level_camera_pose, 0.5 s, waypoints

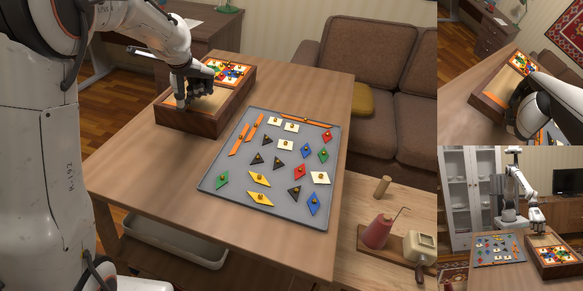R -85 495 793, -1 100 -3, 33 3 94, 0, tips 24 52 155, 26 81 157, 9 62 100, -14 58 89, -30 57 80. Base. Camera 578, 2 63 77, 100 -3 0
R479624448499600497533503594000t500500500i500500500m500500500r500500500l500500500 B500500500

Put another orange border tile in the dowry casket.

R479624448499600497533503594005t500496500i499505500m500500502r500500502l500500502
